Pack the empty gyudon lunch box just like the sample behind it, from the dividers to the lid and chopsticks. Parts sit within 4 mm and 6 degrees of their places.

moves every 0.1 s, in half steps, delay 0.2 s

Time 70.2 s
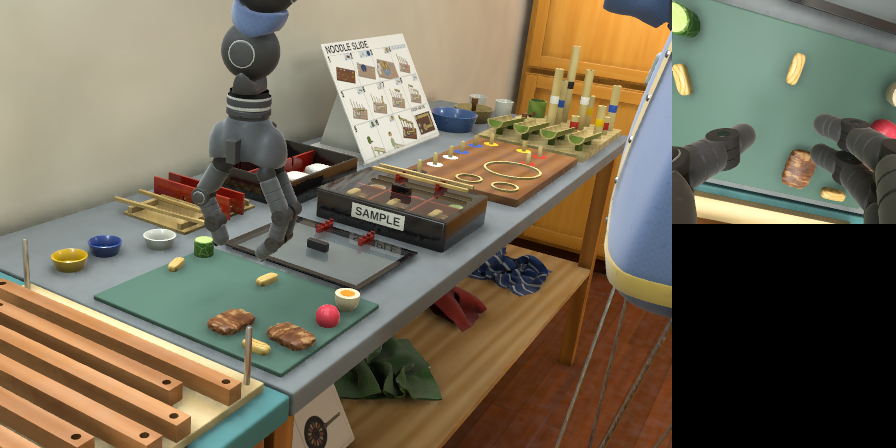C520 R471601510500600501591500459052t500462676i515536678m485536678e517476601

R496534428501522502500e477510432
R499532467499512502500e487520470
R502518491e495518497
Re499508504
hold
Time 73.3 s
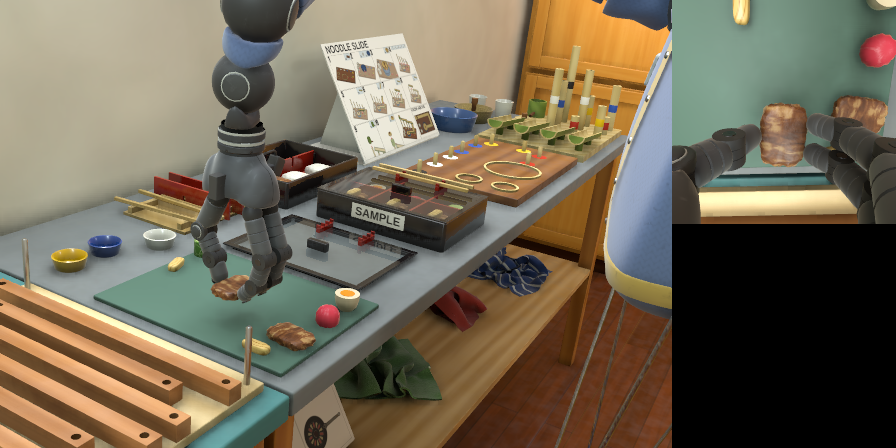C520 R471605496500600501578501437039t500468676i515530678m485530678e510477586

R521498633507534496500e543490592
R522500631509534495500e547458572
R523496626510532497500e548460566
R523494626510532497500e550480575
R522496629508532498500e552498581
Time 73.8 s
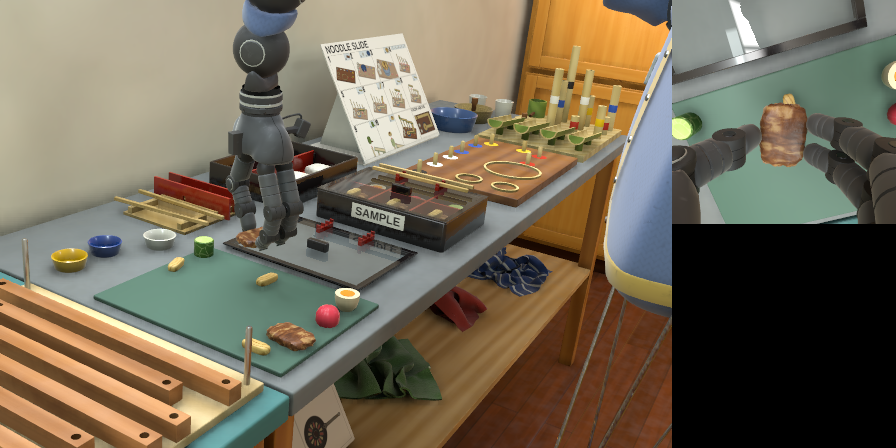C520 R476601529504600505558502418039t500468676i515530678m485530678e522471609

R522498631508532500500e553502577
R522498629510532499500e554500574
R523498626510534499500e555500570
R523496626510534499500e556502565
R522496629510532499500e558504565
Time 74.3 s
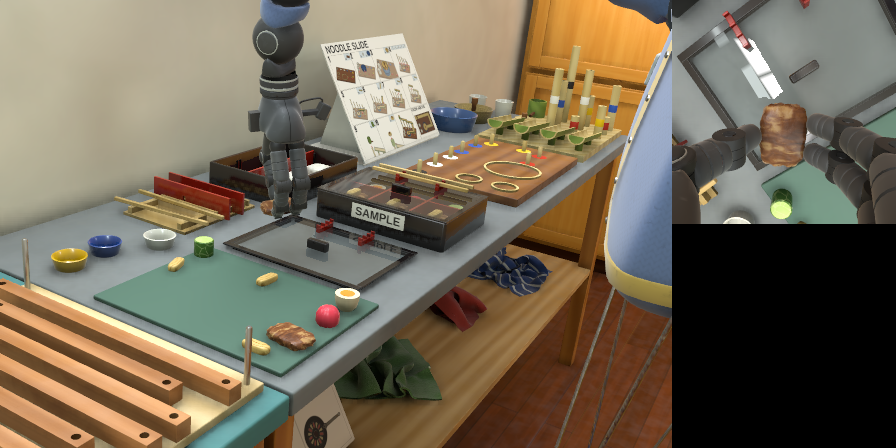C520 R482601563507599510532507405039t500468676i515530678m485530678e536468630

R522496629511530501500e556504559
R522498629511532501500e555504553
R521498627511532501500e556506551
R521498627511532501500e555508549
R522496629513532503500e555508547
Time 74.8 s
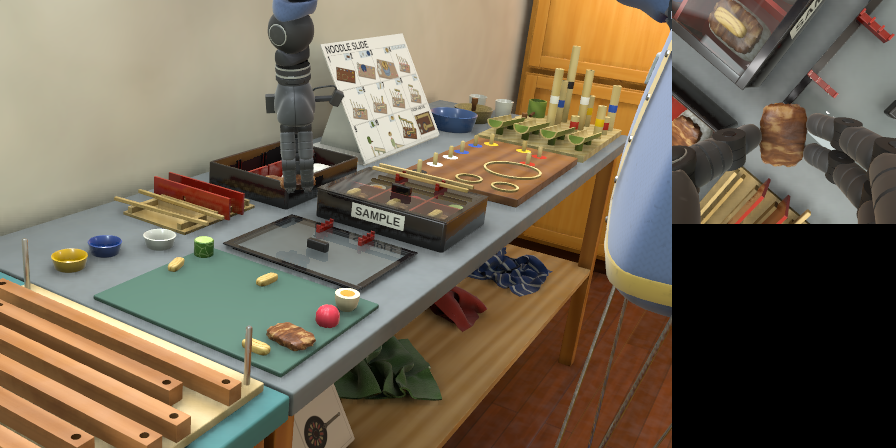C520 R489601601511598515500515401039t500468676i515530678m485530678e555468649

R522496629513532503500e551508542
R524496628511532503500e550510538
R522496629511532503500e550514538
R522496629513530503500e545514533
R521498625514530504500e539514528
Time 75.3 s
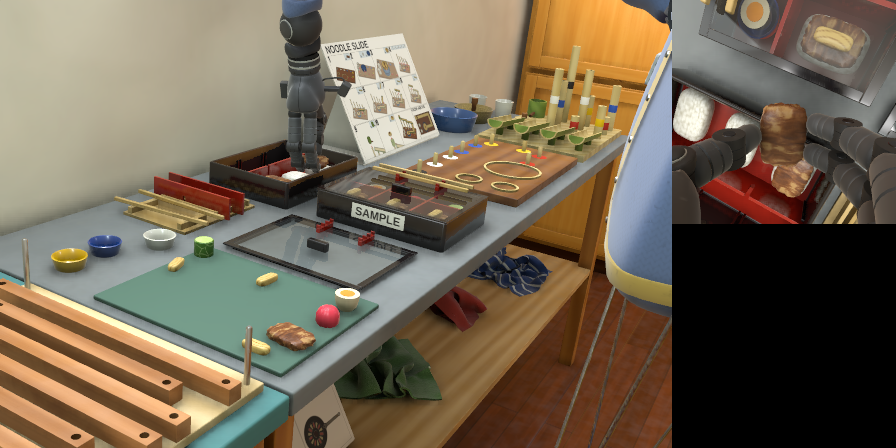C520 R494601632514597520474523406039t500468676i515530678m485530678e567469659

R521500617512528505500e534514524
R517508589509522504500e521516517
R510512557507514502500
R505508526
R502502506504502501500
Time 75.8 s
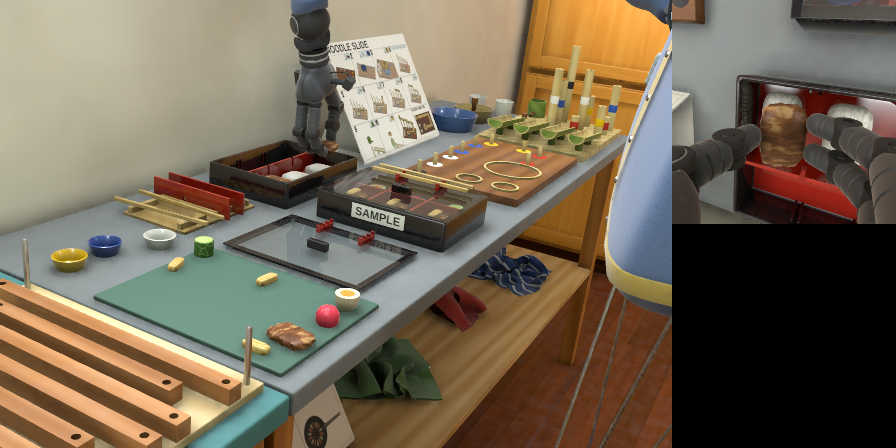C520 R500602663517596524450529418039t500468676i515530678m485530678e578472666

hold
R501496496
hold
hold
hold
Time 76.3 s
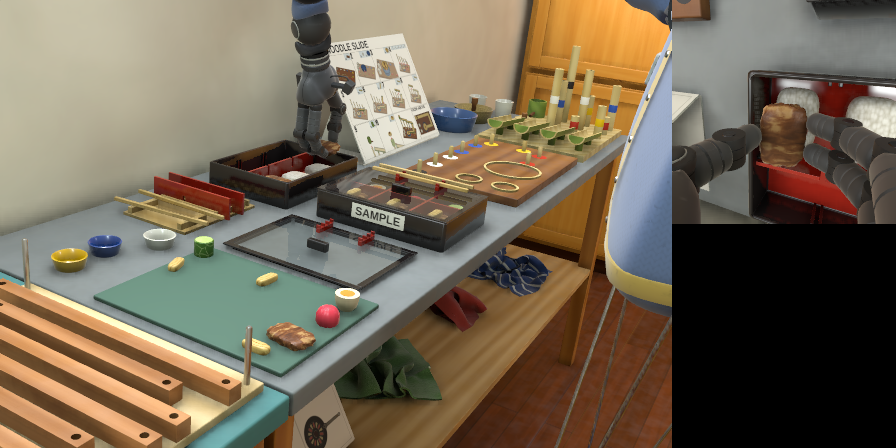C520 R500604667517595526447531421039t500468676i515530678m485530678e579473667

R499496496
hold
hold
hold
R501518496
R501536496t500502500i500498500
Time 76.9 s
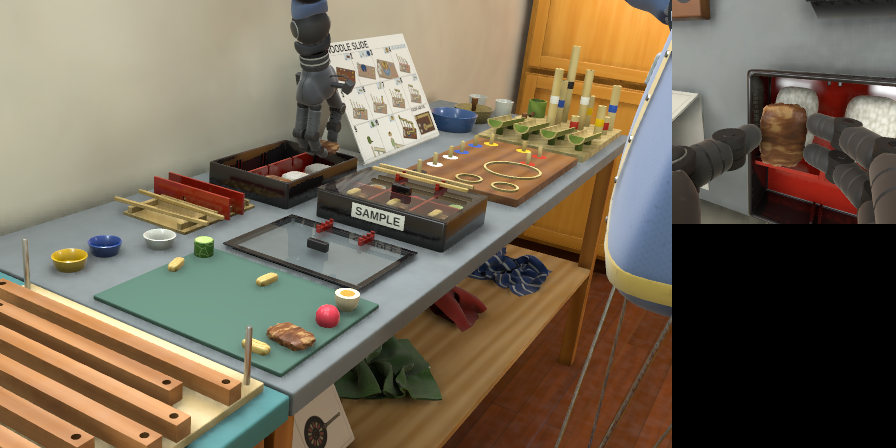C520 R500604667517595526448531421039t500468676i515530678m485530678e578473666

R501540498t500501500i500499500m500499500
R501526498498500501500t500499500i500501500m500501500
R501512498t500498500i500502500m500502500
R501500498t500497500i500503500m500503500
Rt500498500i500503500m500504500
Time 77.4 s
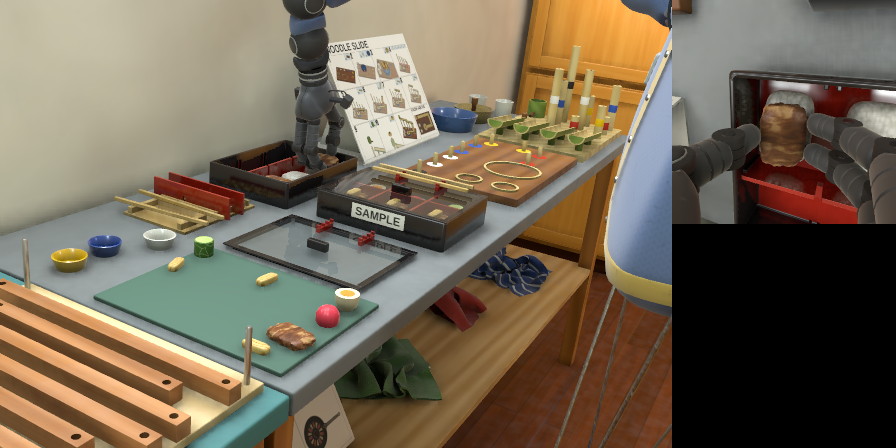C520 R500612667518595525448530420041t500467676i515530678m485530678e577477667

Ri500503500
hold
hold
R498474492499500502500
R494452487495500504500t500499500e517474501
R497446490479500514500e558474521
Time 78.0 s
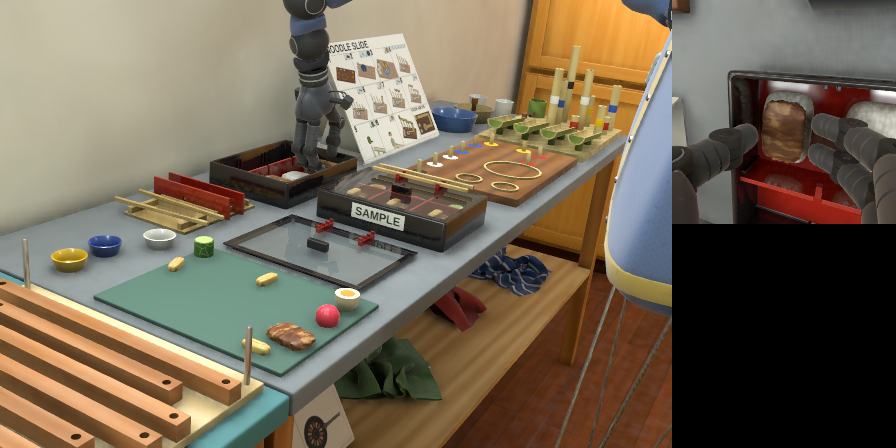C520 R500612667517595525448530420047t500465676i515534678m485534678e577478667

R502456493463500523500t500498500i500502500m500502500e607496547
R504468463463500525500t500498500e600516546
R500480413476502517500e551518525
R495490371488504508500e499510502
R492494359e470502490
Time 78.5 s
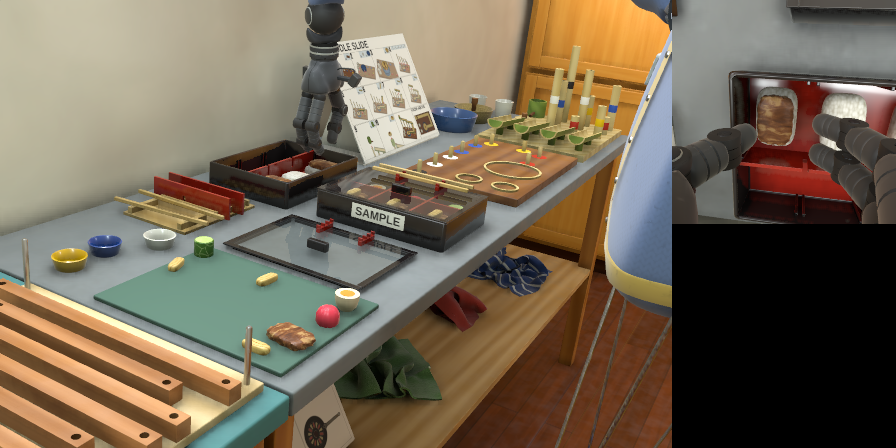C520 R499602662504600506445507417050t500463676i515535678m485535678e594474674

R494498360498504501500e453500482
R497500364498504501500e448496477
R495498366498504501500
R495498364
R494496362498504499500e429500464
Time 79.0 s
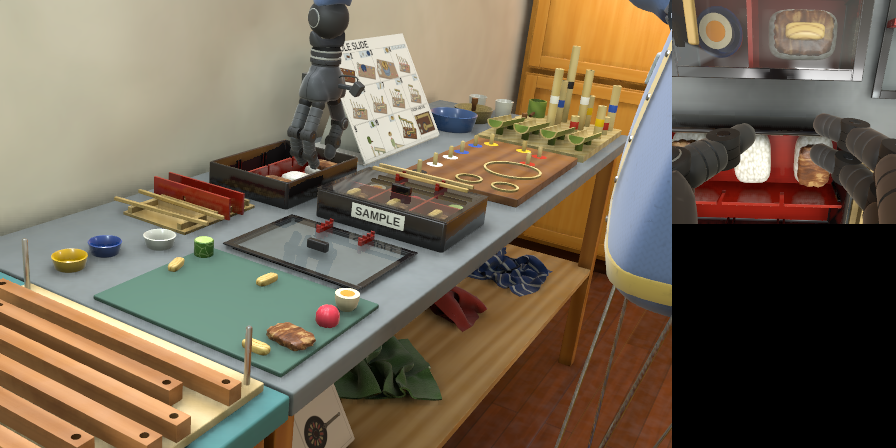C520 R497601629500600501442501418051t500462676i515536678m485536678e587473671

R496498362498504499500e426498459
R495498364498504501500e424498453
R495498364e423500449
R495498366500504500500e419502442
R495498364e418504438
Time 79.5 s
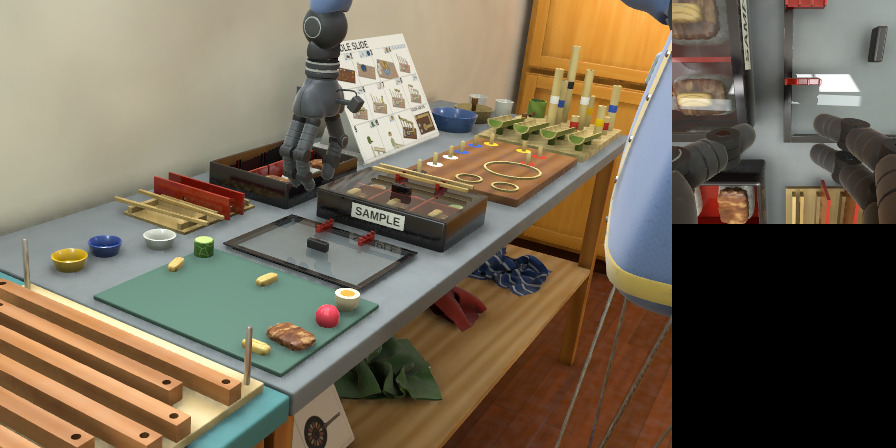C520 R495601594500600500439500420051t500462676i515536678m485536678e567471660

R495498364498504501500e418506432
R495496364498504501500e422504429
R495498366e422506422
R495498364498502501500e422510414
R495498366498504501500e424512409
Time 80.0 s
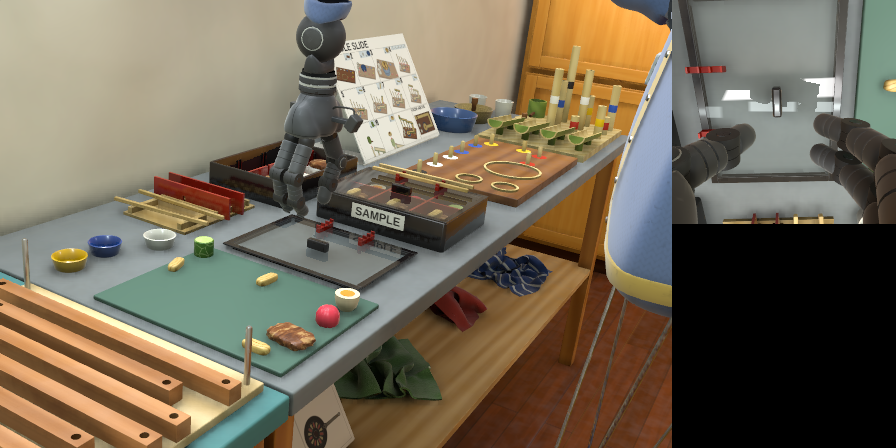C520 R493601559500600501437500423051t500462676i515536678m485536678e545471641

R495498364498504501500e430508406
R495498366498504501500
R495498366500504500500
R495498364500504500500e439514395
R495498364e446508389
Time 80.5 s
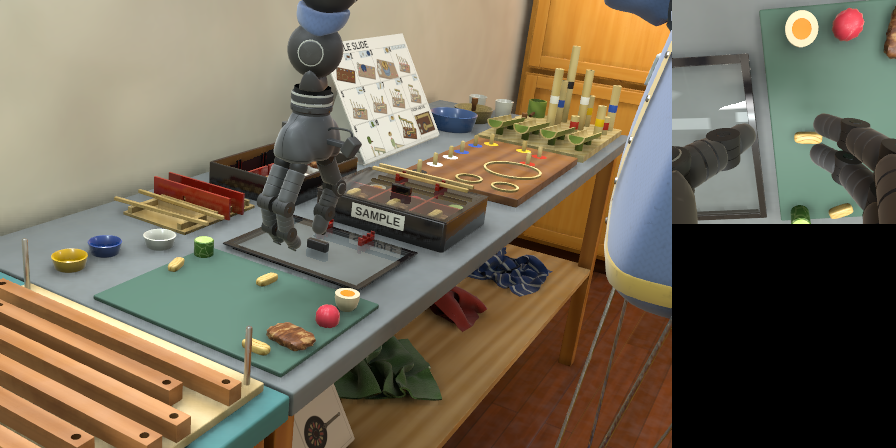C520 R491601524500600500434500425051t500462676i515536678m485536678e525472616

R495504366498502501500e452514389
R497514372498504501500e456528396
R498526403e466532418
R498534442
R499528475
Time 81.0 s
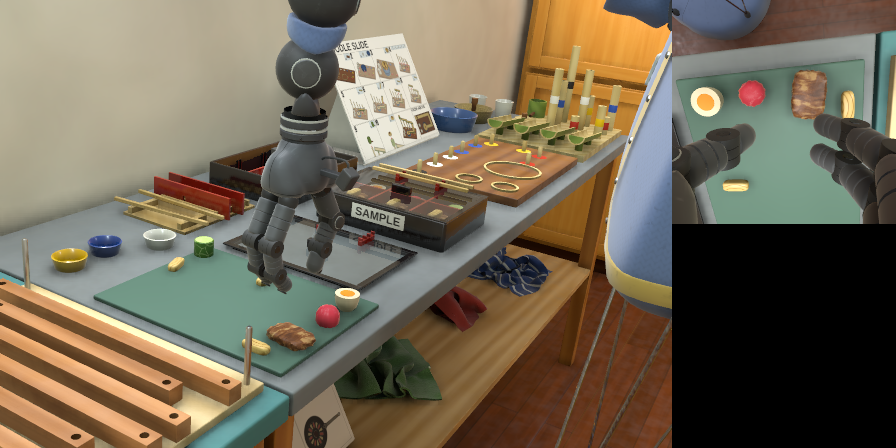C520 R490602490501600501432501427051t500462676i515536678m485536678e511475586

hold
hold
hold
hold
hold
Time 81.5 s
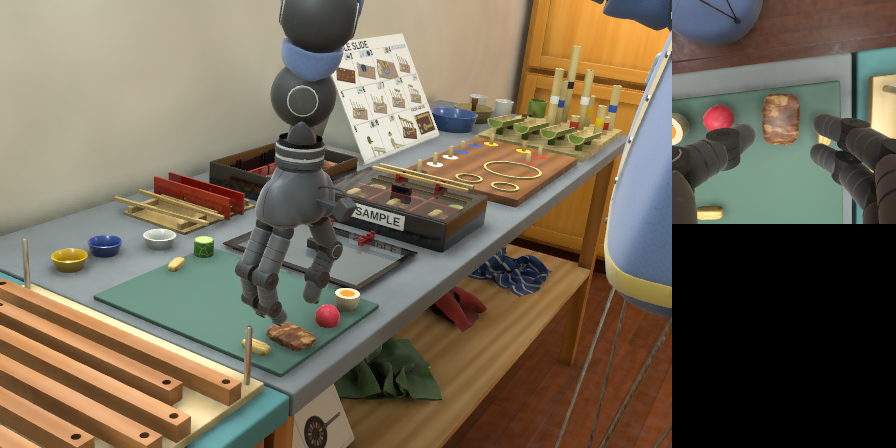C520 R489608482500600500432500427051t500462676i515536678m485536678e508479578

R502500499
hold
R502500499
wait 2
R501512502500498500500
R499526502500496500500
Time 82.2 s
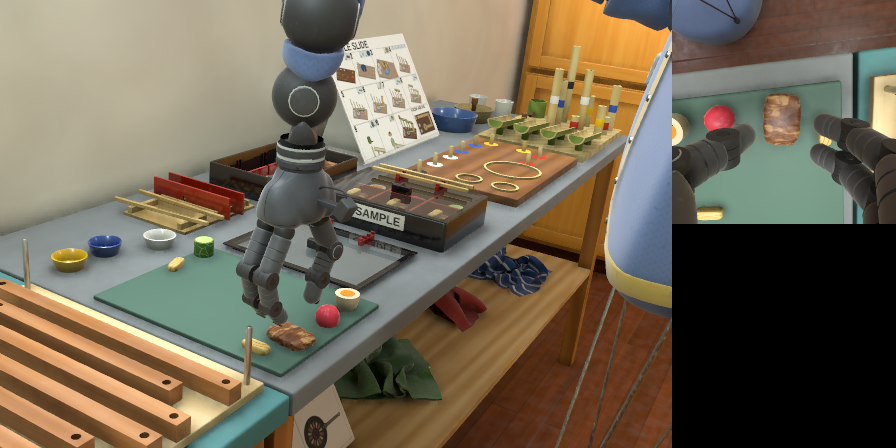C520 R489608482500600500432500427051t500462676i515536678m485536678e508480579

R499536502500496500500
R500536500t500504500i500496500m500496500
R502534499501498502500t500505500i500495500m500495500
R501528498i500495500m500495500
R501516498t500505500i500495500m500495500
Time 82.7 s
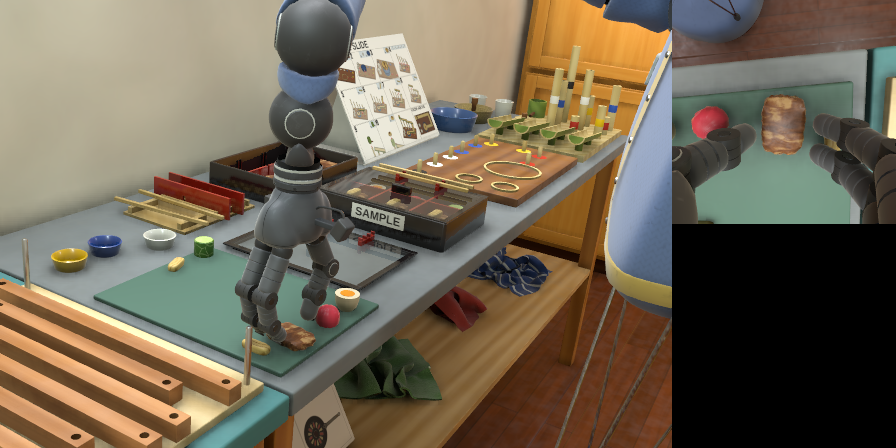C520 R489616483500600500434500425046t500465676i515533678m485533678e507486579

Rt500504500i500495500m500495500
Rt500499500i500500501m500495500
Rt500501500i500499500m500499500
Rt500504499i500497499m500498499
Rt500505499
Rt500505499
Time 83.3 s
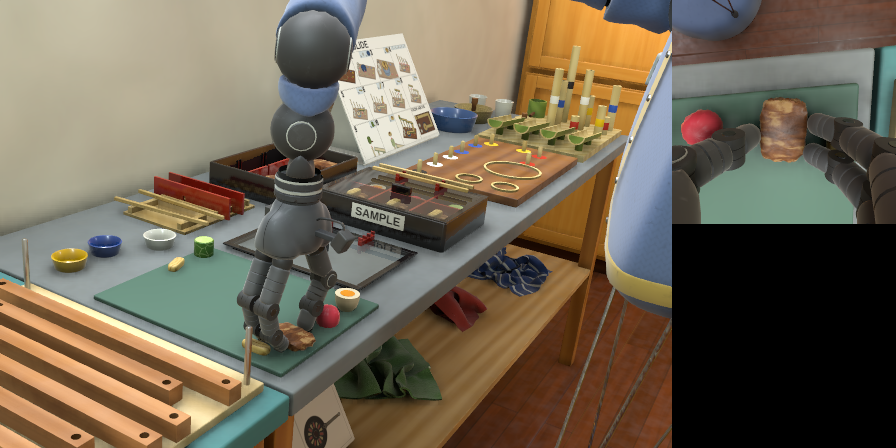C520 R489618483499600500434499425040t500467677i515530678m485530678e506487579

hold
R501498498
R501476498e503482497
R501450502e509464510
R501420525e520444536
R501412556e531438560
R499434594500498500500
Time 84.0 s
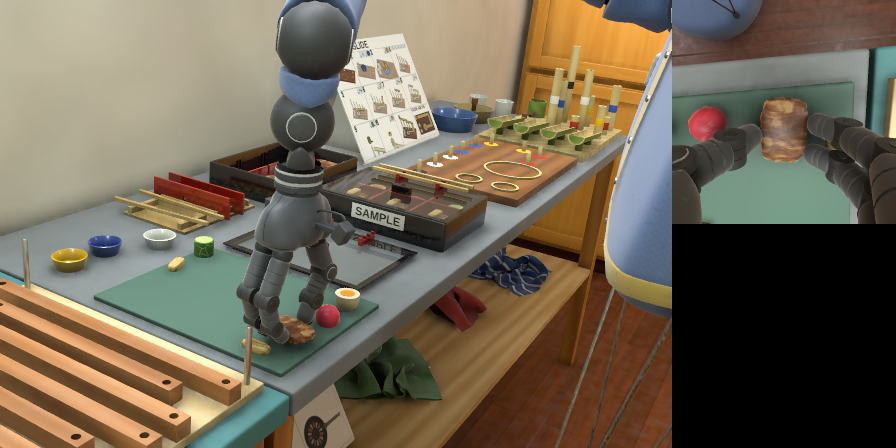C520 R489614483499600500434500425039t500468676i515530678m485530678e507483579

R501468622501496498500
R499490637501496498500e550492619
R497498636499496498500e557490613
R498498634500496500500
R498498634502496499500
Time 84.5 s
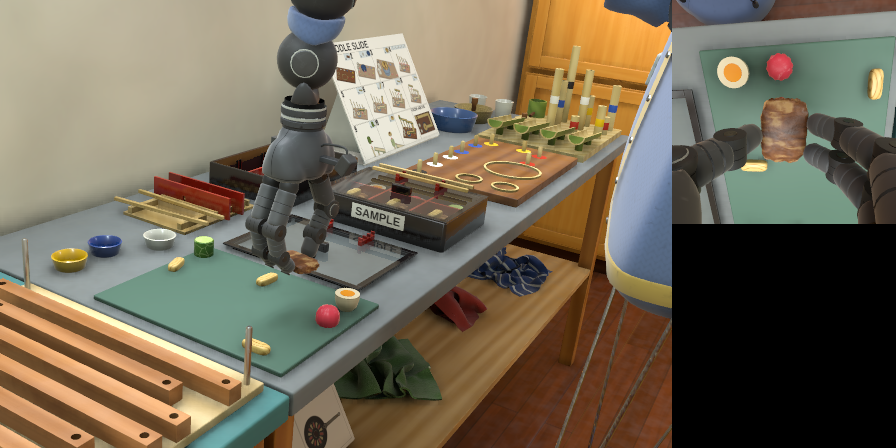C520 R489601508500600500435500424039t500469676i515530678m485530678e518473603

R498496634502496499500e568494601
R498498634502496499500e570496594
R498496634e574498591
R499498635502498499500e574502585
R499496635502496499500e577500580
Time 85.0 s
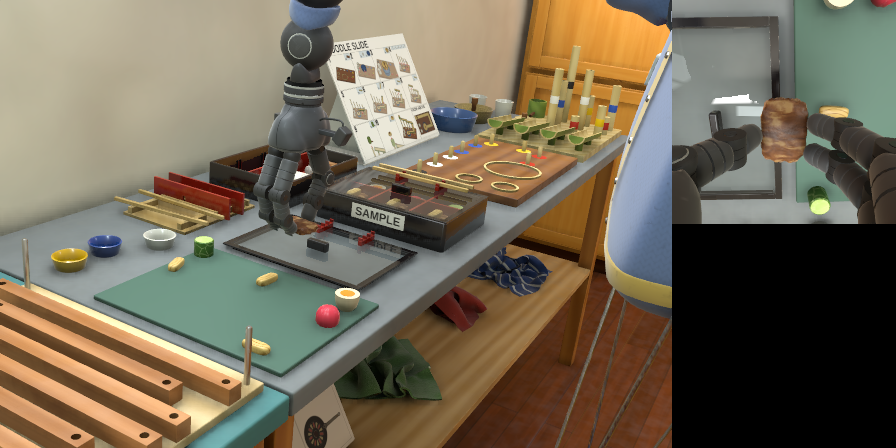C520 R488601544500600499438499421039t500469676i515530678m485530678e536471630

R498498634502496499500e577502574
R498498634502496501500e575504566
R498498634e576504564
R498496634500496500500e575504558
R498496634500496500500e570506551
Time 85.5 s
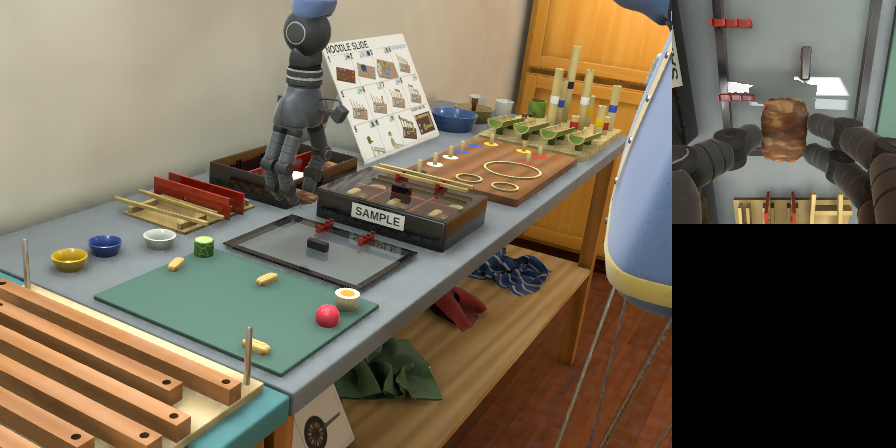C520 R488601580500600499441500419039t500469676i515530678m485530678e556471651

R499496635502496499500e564508544
R498496634e559512539
R498496634502498501500e555508534
R498496634502496501500e549504528
R498500632e540512524
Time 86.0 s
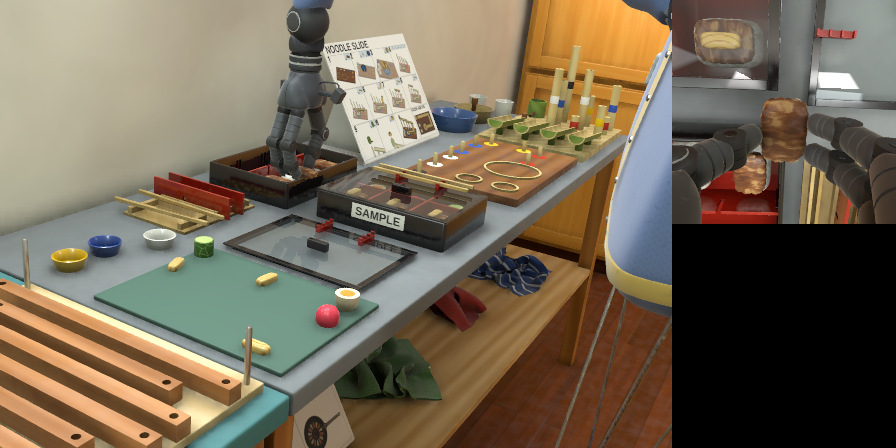C520 R488601616500600499444499417039t500469676i515530678m485530678e574472664

R499506623502496499500e531518520
R499514594e520534519
R499522556502498501500e513542517
R500518523e505534511
Re499518504
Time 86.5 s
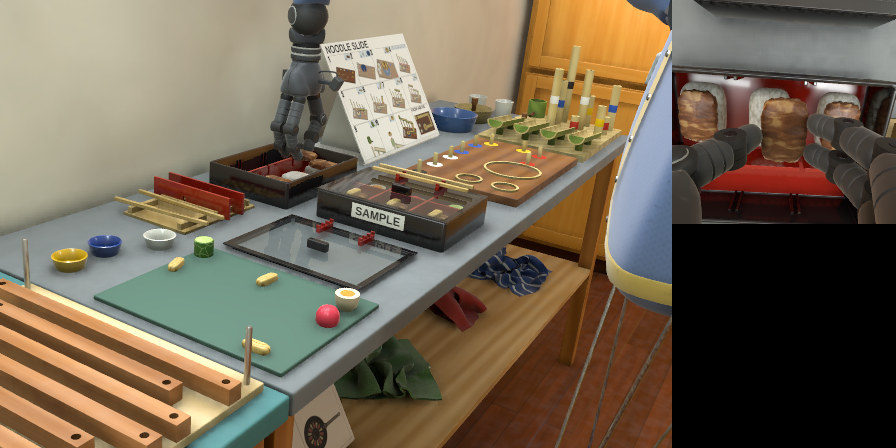C520 R487603648500600498446499416039t500469676i515530678m485530678e585475671

hold
hold
hold
hold
hold
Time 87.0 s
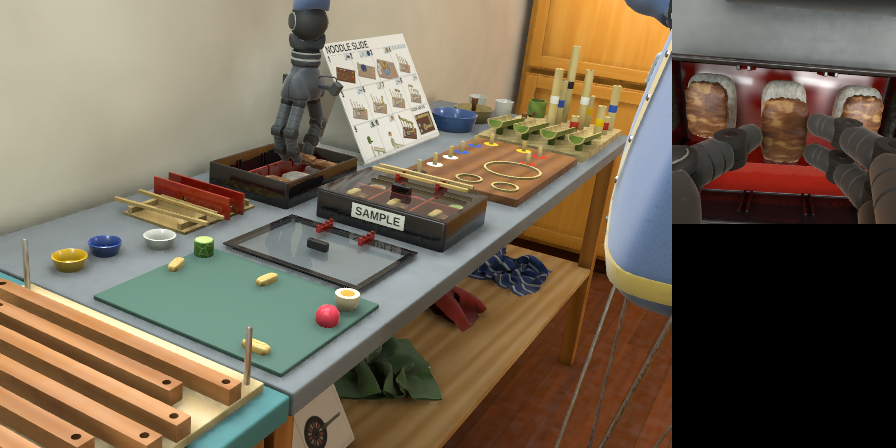C520 R487605652500600499446499416039t500469676i515530678m485530678e586479672

R501494496
hold
hold
hold
R501518498
R503538497t500503500
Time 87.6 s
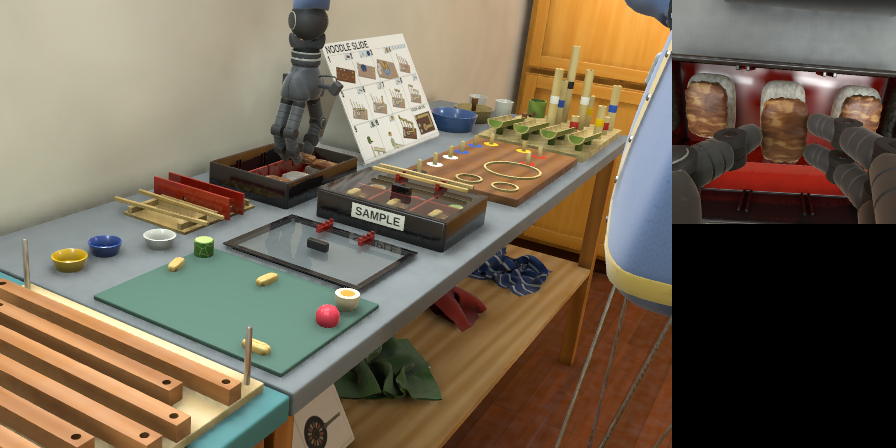C520 R487605651500600500446499416039t500469676i515530678m485530678e586479672

R503542497t500501500i500499500m500499500
R503528497t500499500i500501500m500501500
R503512497t500498500i500502500m500503500
Rt500497500i500504500m500504500
R501496498t500496500i500504500m500504500
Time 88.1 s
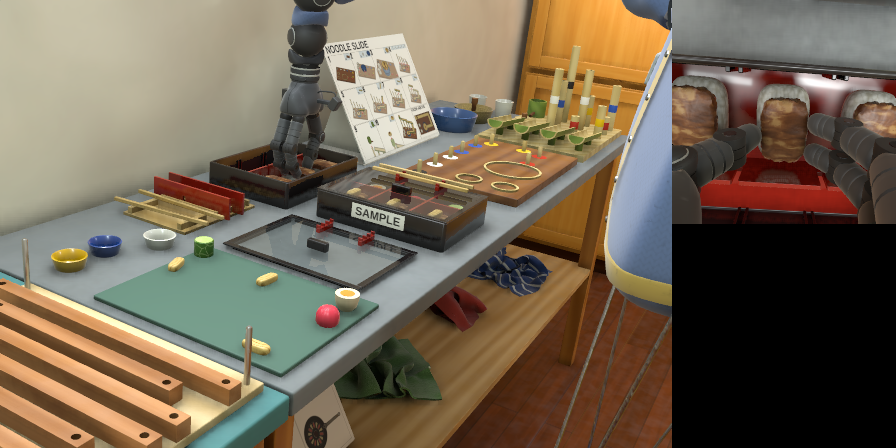C520 R488613651500600500446500416041t500467677i515531678m485530678e585484672

Ri500504500m500503500
Rm500502500
Rt500499500
R501492498m500501500
R501472498
R497452490500498500500t500505500i500496500m500496500e498478494
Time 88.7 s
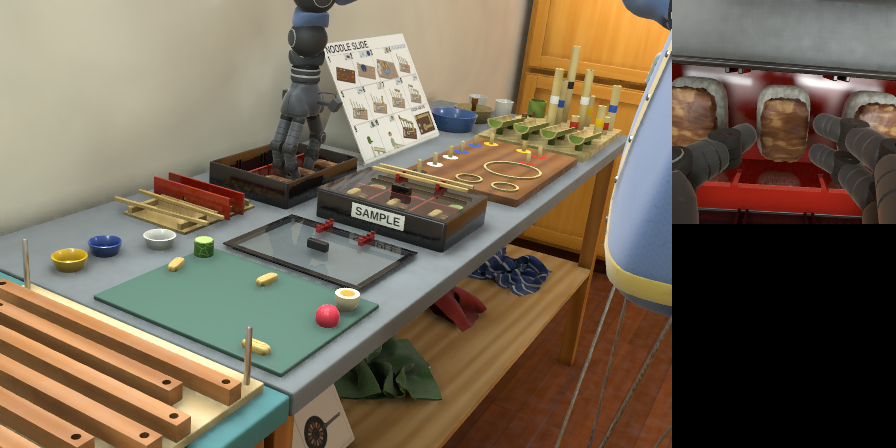C520 R488613651500600500446499416050t500463677i515536678m485535678e585484673

R486442458500484500500t500512500i500488500m500488500e483466484
R474446422502466499500t500508500i500492500m500493500
R461464392502452499500t500504499i500497500m500497500
R455484378500444500500t500503500i500497500m500497500e422482453
R454498374499442498500t500503499i500498499m500498499e417486449
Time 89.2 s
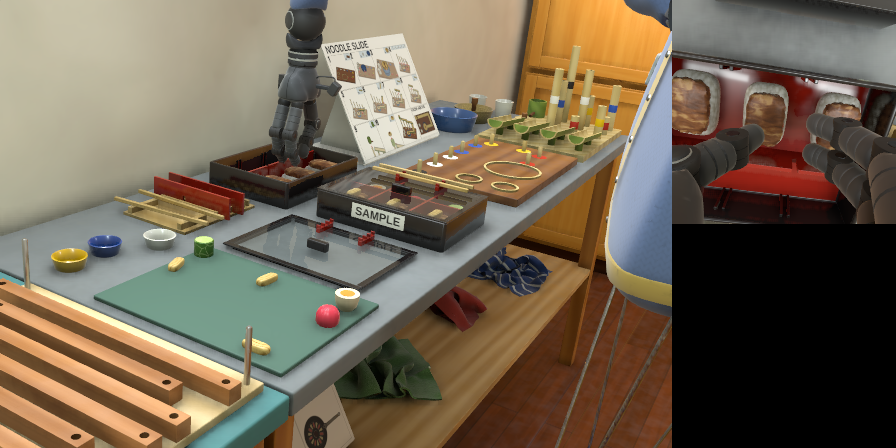C520 R485603644499600500457500410033t500472677i515528678m485527678e582477670

R456498373500442500500t500505499i500496499m500497499e415486443
R456498373500440500500t500501500i500499500m500499500e417490440
R455496371500440500500t500502500i500498500m500498500e417490434
R455496371498442501500t500499501i500499501m500498501e418490430
R453496372498442501500t500502500i500499500m500499500e421488425
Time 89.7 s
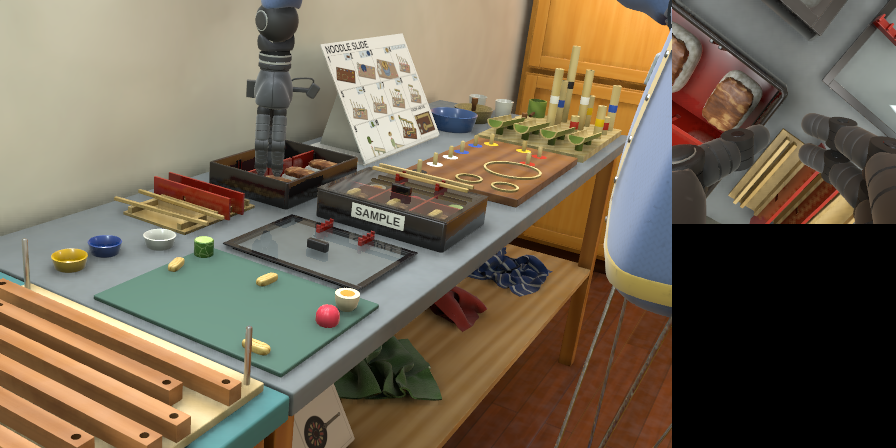C520 R473602612500600500508500400027t500476676i515525677m485525677e561472655

R454496374498442501500t500499500e421492420
R456498373500442500500e422496414
R456498373501442502500e425496411
R453498372499440502500e430496407
R455496371498440501500e433496403
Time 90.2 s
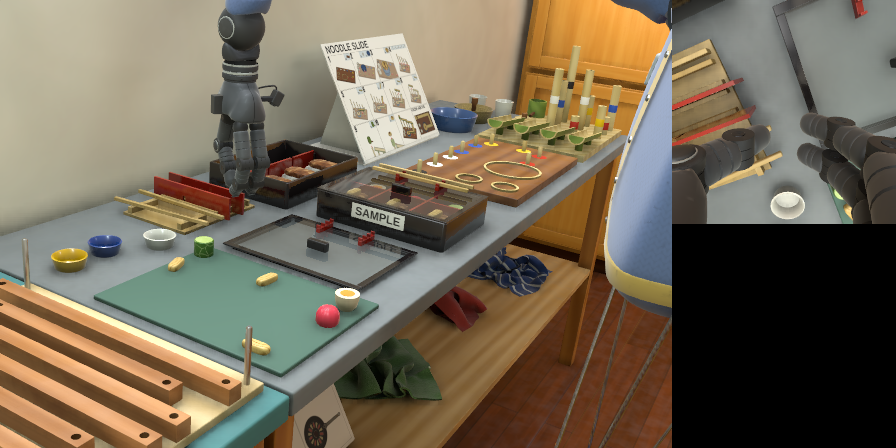C520 R460602579501600500557500418026t500476676i515524678m485524678e540468634

R456498373500442500500e436498398
R457504377500444500500e439502395
R459512385498448501500e446506399
R470522417499462502500e461516430
R484530451499478502500
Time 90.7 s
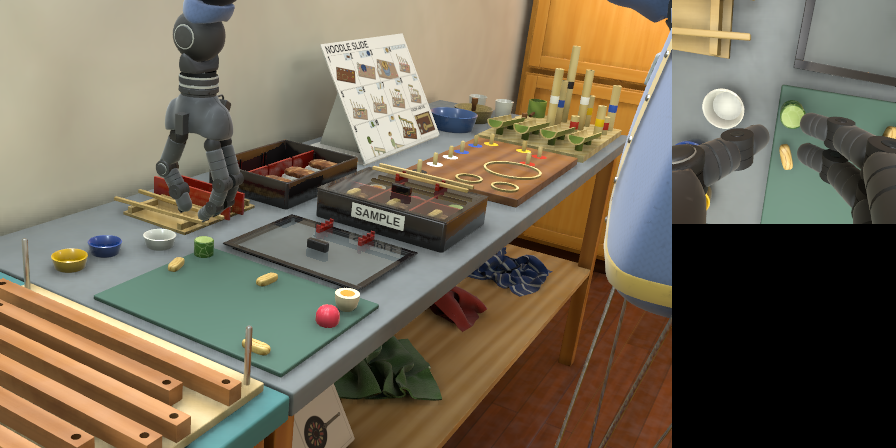C520 R448602546501600500591500459026t500475676i515524678m485524678e523466607

R495522481
R499508496501498502500
hold
R503496497500500500500
hold
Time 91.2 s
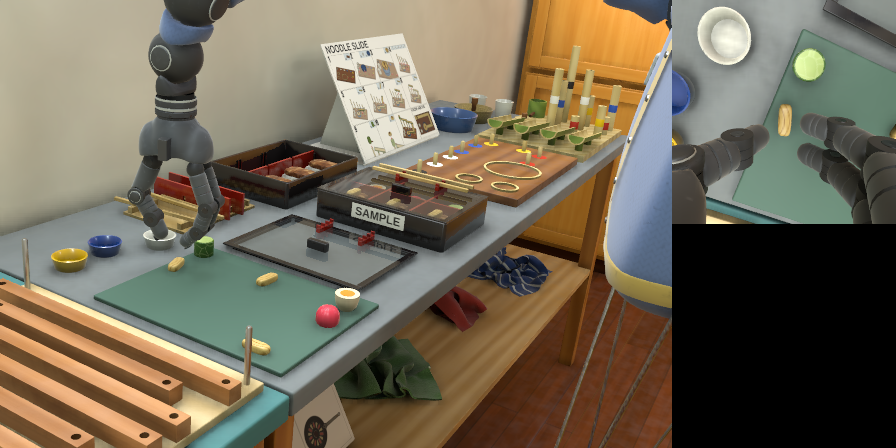C520 R443608535500600500597500477026t500475676i515524678m485524678e517469596

hold
hold
hold
R502498499
hold
hold
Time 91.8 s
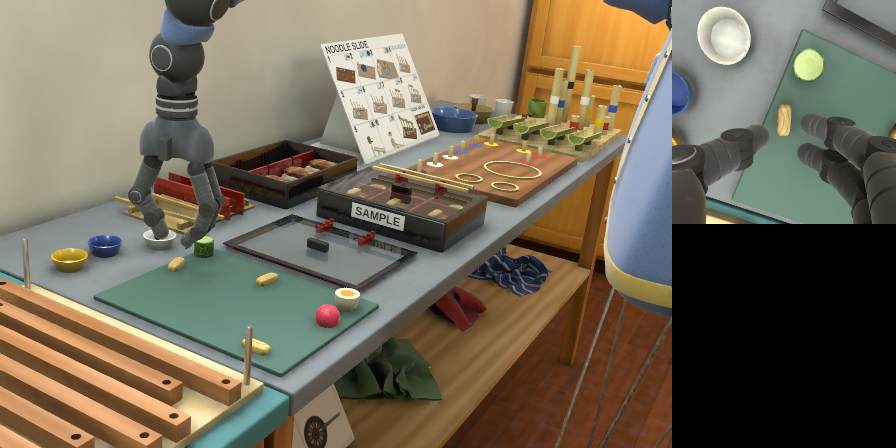C520 R443608534500600500597500477026t500475676i515524678m485524678e517469596

hold
R503512497
R503528497
R503538497
R501536498t500503500i500497500m500497500
R503534497t500504500i500496500m500496500
